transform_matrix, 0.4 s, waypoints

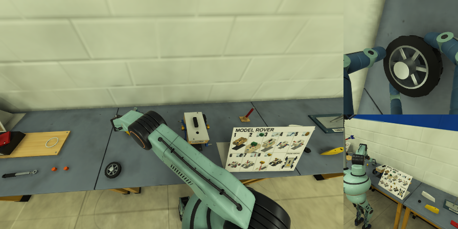R 617 429 55, 72 -19 -66, -64 18 -75, 72, tips 0 -32 144, 49 15 146, -47 14 146. Base. Camera 44 205 767, 62 -4 -78, -7 -100 0
matrix: -0.263 -0.638 0.724 0.617 -0.965 0.182 -0.191 0.429 -0.010 -0.748 -0.663 0.055; gripper: 0.072; thumb: 0.000 -0.032 0.144; index: 0.049 0.015 0.146; middle: -0.047 0.014 0.146
base: 0.000 0.000 0.000

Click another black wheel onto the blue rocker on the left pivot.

matrix: -0.264 -0.639 0.723 0.616 -0.965 0.181 -0.192 0.428 -0.009 -0.748 -0.664 0.088; gripper: 0.078; thumb: 0.000 -0.050 0.147; index: 0.040 0.027 0.146; middle: -0.041 0.028 0.146
